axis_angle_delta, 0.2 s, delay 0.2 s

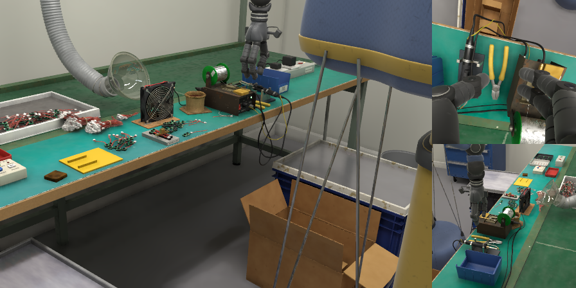R 769 -482 135, -2 1 -100, -21 98 1, 47, tips 0 -36 177, 15 34 178, -15 34 178. Camera -361 928 574, 63 -68 -37, -72 -69 4

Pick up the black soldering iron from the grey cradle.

position: 1.5 -4.8 -1.7; rotation: -0.07 -0.05 -1.00 10.9; gripper: 4.7; thumb: 0.0 0.0 0.0; index: 0.0 -0.1 0.0; middle: 0.0 0.0 0.0
